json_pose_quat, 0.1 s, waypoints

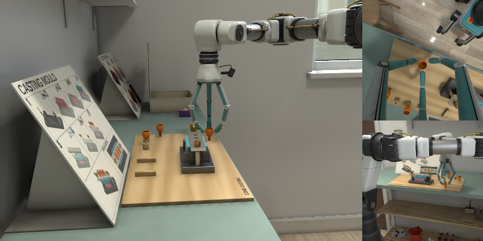R 469 -300 50, 0 0 -100, 1 100 0, 37, tips 0 -25 200, 22 13 200, -22 13 200. Base. Camera 473 851 334, 7 -97 -22, -100 -7 -2
{"arm": {"position": [0.469, -0.300, 0.050], "rotation": [0.002, 0.004, 1.000, -0.002], "gripper": 0.037, "thumb": [0.000, -0.025, 0.200], "index": [0.022, 0.013, 0.200], "middle": [-0.022, 0.013, 0.200]}, "base": [0.000, 0.000, 0.000]}

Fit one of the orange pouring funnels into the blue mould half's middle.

{"arm": {"position": [0.469, -0.300, 0.047], "rotation": [0.003, 0.005, 1.000, -0.002]}}
